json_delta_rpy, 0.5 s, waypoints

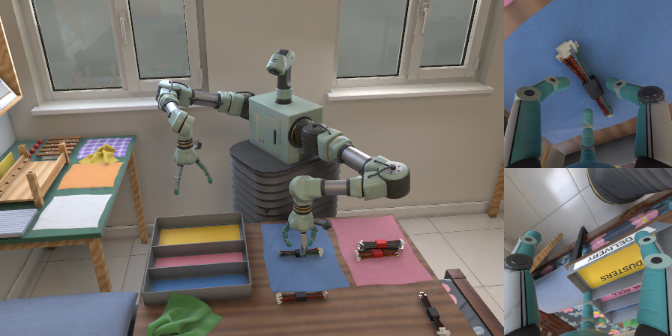R 450 -41 164, 0 0 -100, 0 100 0, 142, tips 0 -82 147, 71 41 147, -71 41 147. L 248 391 34, 0 0 -100, 51 86 0, 63, tips 0 39 146, 34 -20 146, -34 -20 147. Base. Camera 1046 1284 973, -49 -73 -47, -82 57 -2

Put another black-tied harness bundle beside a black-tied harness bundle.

{"right": {"position": {"x": 0.0, "y": 0.0, "z": -0.1}, "rotation": {"roll": 0.1, "pitch": -0.1, "yaw": 0.0}}, "left": {"position": {"x": -32.5, "y": 152.1, "z": 47.5}, "rotation": {"roll": 0.1, "pitch": 0.1, "yaw": -31.6}, "thumb": {"thumb_x": 0.0, "thumb_y": 0.3, "thumb_z": 0.4}, "index": {"index_x": 0.6, "index_y": -0.4, "index_z": -0.2}, "middle": {"middle_x": -0.6, "middle_y": 0.0, "middle_z": -0.2}}}
